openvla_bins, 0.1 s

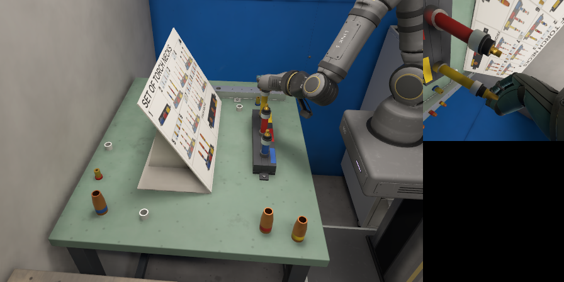R 162 -178 930, 9 -34 94, -100 -7 7, 0, tips 13 36 102, 20 46 105, 5 37 101. Base. Camera 627, 0 -77 -64

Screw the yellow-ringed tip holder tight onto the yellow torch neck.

127 128 128 129 147 143 0 128 128 128 128 128 128 128 128 128 128 128 128
